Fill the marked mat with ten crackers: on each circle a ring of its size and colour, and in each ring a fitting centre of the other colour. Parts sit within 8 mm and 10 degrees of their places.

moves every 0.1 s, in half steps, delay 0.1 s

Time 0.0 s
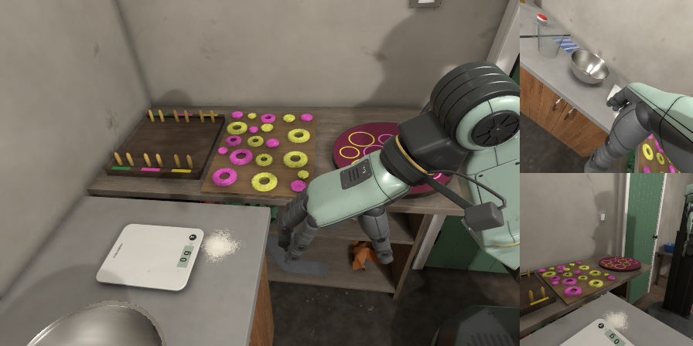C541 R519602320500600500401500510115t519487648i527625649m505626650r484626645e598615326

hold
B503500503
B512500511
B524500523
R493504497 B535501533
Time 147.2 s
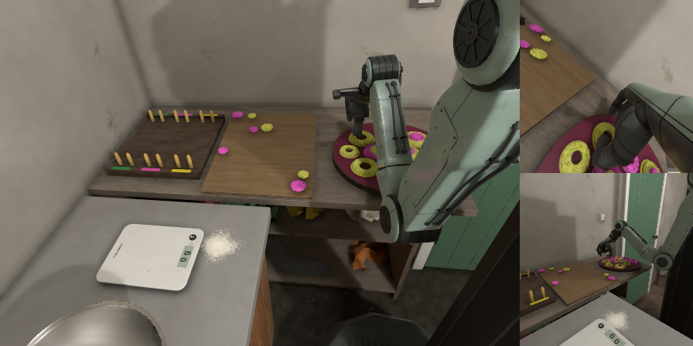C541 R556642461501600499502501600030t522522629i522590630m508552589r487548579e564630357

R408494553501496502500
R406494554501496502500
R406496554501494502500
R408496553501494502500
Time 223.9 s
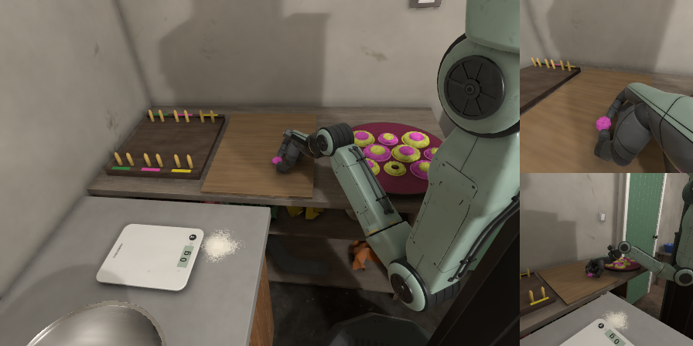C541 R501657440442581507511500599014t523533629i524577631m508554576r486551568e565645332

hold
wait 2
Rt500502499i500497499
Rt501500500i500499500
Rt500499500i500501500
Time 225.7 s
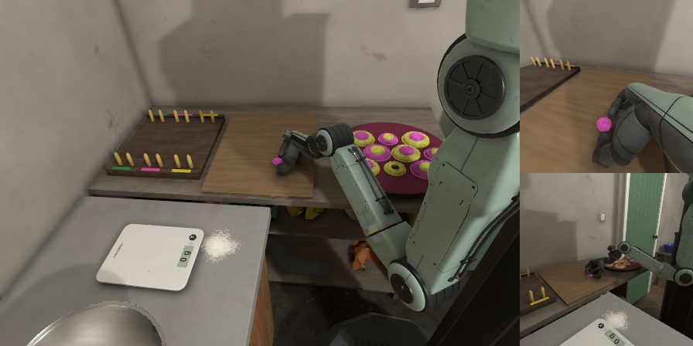C541 R501657440443582507511500599026t522525629i522587630m508552589r487548579e565645333

R496486501496498473500
R494482502496498471500
R496480501496500466500
R496482501495500465500
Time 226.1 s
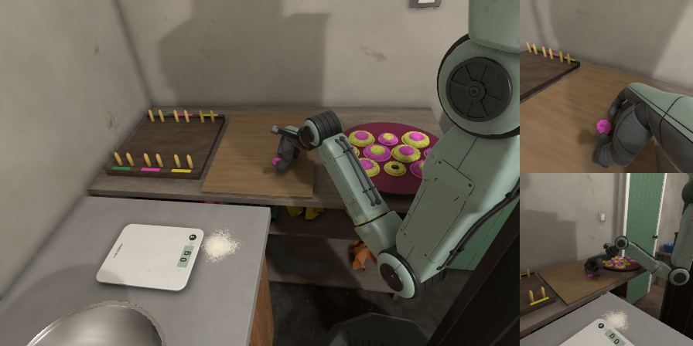C541 R501655440459591505511500599026t522525629i522587630m508553589r487548580e561645340

R496490501495498465500
R496496501496498466500
R496496501496500471500
R497498500497500475500
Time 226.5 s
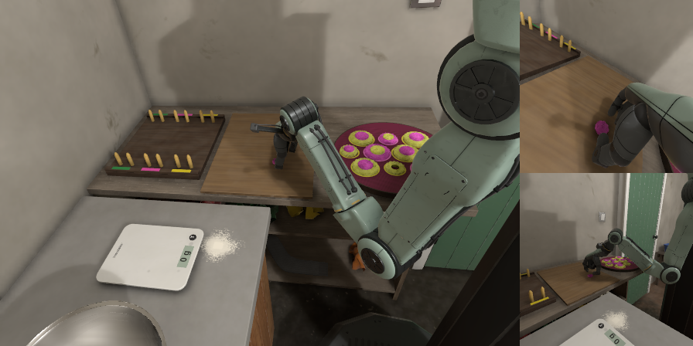C541 R501652440484599502510500599026t522525629i522587630m508553589r487548580e553643350

R497500500498498480500
R498500501499498488500
R500500500499500496500
R500500500
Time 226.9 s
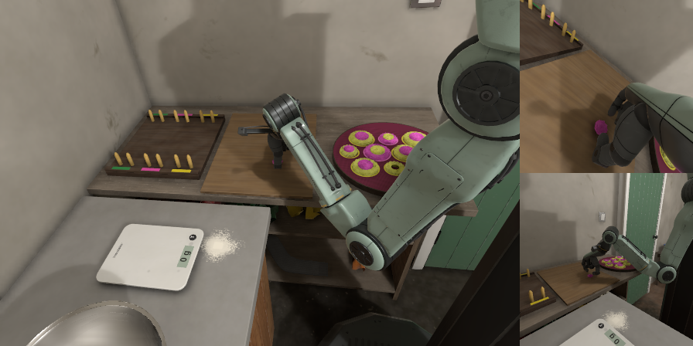C541 R501652440499600500510500600026t522525629i522587630m508553589r487548580e548642353

hold
hold
R497510500
R496518498
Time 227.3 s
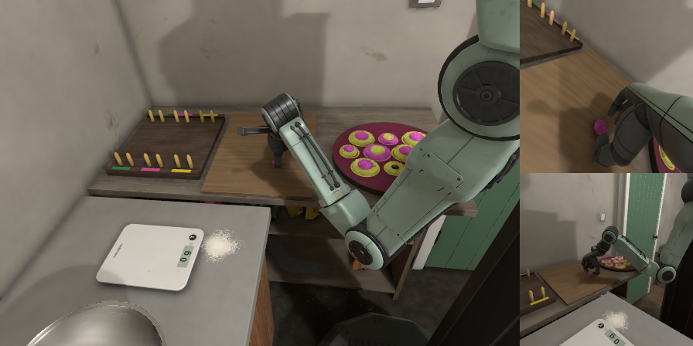C541 R501653440500600500510500599026t522525629i522587630m508553589r487548580e548642354

R498518497
R499514498
R500510500
R500508500
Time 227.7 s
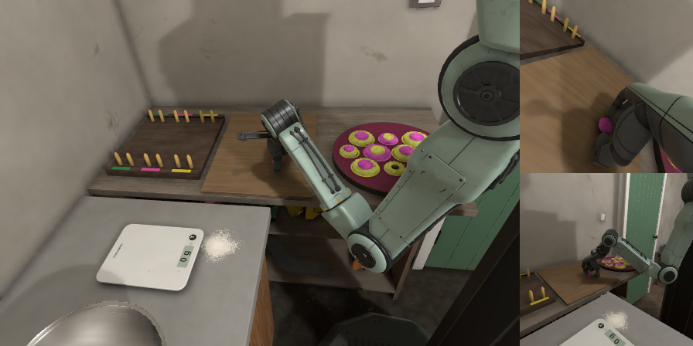C541 R500656440500600500510500599026t522525629i522587630m508553589r487548580e549642352

hold
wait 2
Rt500504500i500497500
Rt500507500i501493501
Rt500510500i501490501
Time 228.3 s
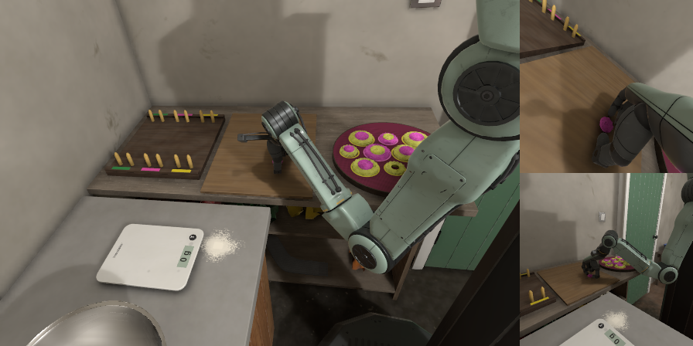C541 R500657440500600500510500599025t522526629i522587630m508553589r487548580e549643352

Rt500510500i501489500
Rt500505500i500499500
Rt500497499i500498498r500500499
Rt500498498i501496497m500500496r500500497
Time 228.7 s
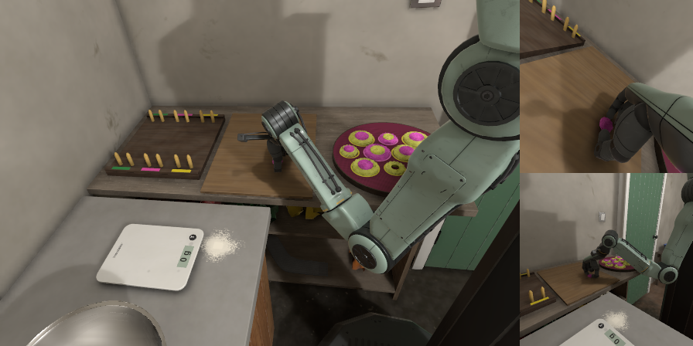C541 R500657440500600500510500599014t522533630i523580632m508553589r487548580e549643352

Rr500500496
Rt501504498i501495499m500500496
Rm500500496r500500497
Rm500500496r500500497
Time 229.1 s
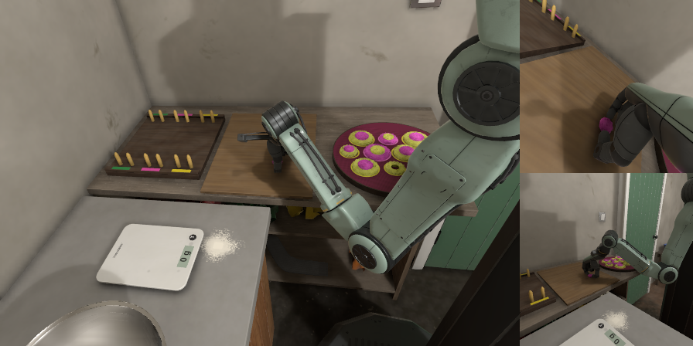C541 R500657440500600500510500599015t522531628i524577630m508553585r487548576e549643352

Rt500503499i500496499m500500496r500500497
Rm500500496r500501497
R500500500m500500496r500501497
R500498500
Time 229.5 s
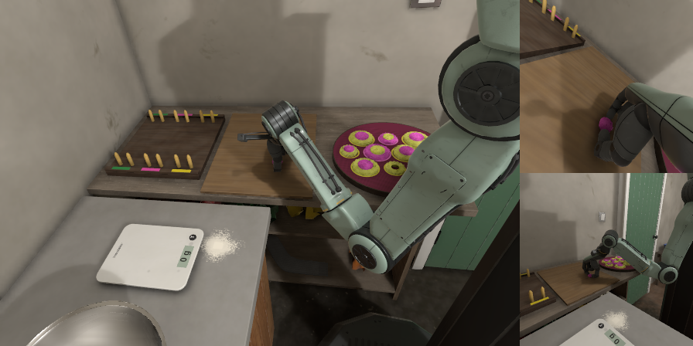C541 R500657440500600500510500600014t523532629i523578630m508553580r487549572e549643352

R500496500m500501497r500501497
R500492500
R500488500
R500484500r500502498
